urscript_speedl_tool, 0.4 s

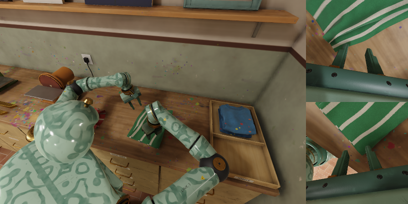R -11 644 434, -8 99 11, 79 0 62, 39. L -111 630 644, 27 96 2, -87 26 -42, 40. Base. Camera 738, -1 68 73, 100 1 0

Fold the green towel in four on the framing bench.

speedl(in_tool([-0.021, 0.011, 0.012, 0.06, 0.05, -0.37]), a=5) # right
rq_move(165) # right
speedl(in_tool([0.099, 0.067, 0.017, -0.13, -0.02, -0.55]), a=5) # left
rq_move(161) # left
set_base([0.000, 0.000, 0.000])
